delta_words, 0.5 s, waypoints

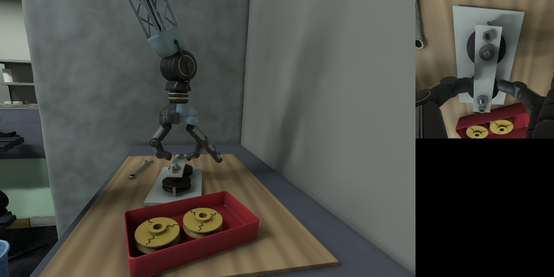R -87 198 603, 0 100 0, 100 0 4, 43, tips 0 -34 158, 30 123 158, 0 32 161, -30 124 158. Camera 299, 1 21 98, 100 -2 0

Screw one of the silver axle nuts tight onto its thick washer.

R left 1 up 15 away 70 ccw 14 close 24t500508499i500499500m500487497r500499501
